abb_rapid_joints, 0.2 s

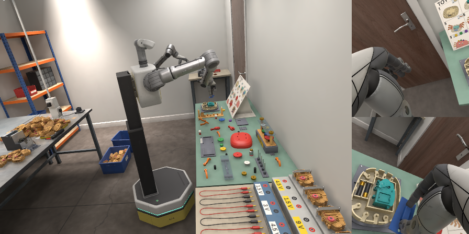R joints 100 31 -115 105 42 -28 81, 616 100 167, 1 0 -100, 65 76 1, 13, tips 15 28 134, 17 68 135, 7 48 69, -11 45 62. L joints 15 74 18 133 74 -97 40, 499 454 378, 0 0 -100, -100 0 0, 104, tips 9 10 133, 25 -112 135, 7 -113 135, -11 -113 131. Torso joints 764. Base. Camera -144 -1706 807, 20 90 -38, 95 -27 -15
T_ROB_R: MoveAbsJ [100.2,31.2,-114.6,104.7,42.0,-28.1,80.8], vmax, fine, tool0;
T_ROB_R: g_MoveTo 13.4;
T_ROB_R: Set_thumb [15.0,28.5,133.9];
T_ROB_R: Set_index [17.0,68.4,135.2];
T_ROB_R: Set_middle [6.9,47.7,69.2];
T_ROB_R: Set_ring [-10.7,45.5,61.6];
T_ROB_L: MoveAbsJ [14.5,74.3,18.0,132.8,73.6,-96.8,40.0], vmax, fine, tool0;
T_ROB_L: g_MoveTo 103.7;
T_ROB_L: Set_thumb [8.8,9.9,133.1];
T_ROB_L: Set_index [24.9,-112.5,134.8];
T_ROB_L: Set_middle [6.5,-112.6,135.3];
T_ROB_L: Set_ring [-11.4,-113.2,131.3];
Set_torso [763.6];
Set_base [0.0,0.0,0.0];

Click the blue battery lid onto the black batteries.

T_ROB_R: MoveAbsJ [99.7,21.2,-116.5,95.9,42.7,-19.9,75.6], vmax, fine, tool0;
T_ROB_R: g_MoveTo 0.0;
T_ROB_R: Set_thumb [15.0,35.8,132.9];
T_ROB_R: Set_index [17.9,61.7,133.3];
T_ROB_R: Set_ring [-10.7,44.8,61.9];
T_ROB_L: MoveAbsJ [14.5,74.2,18.0,132.8,73.6,-96.8,40.0], vmax, fine, tool0;
Set_base [-0.1,0.0,0.0];
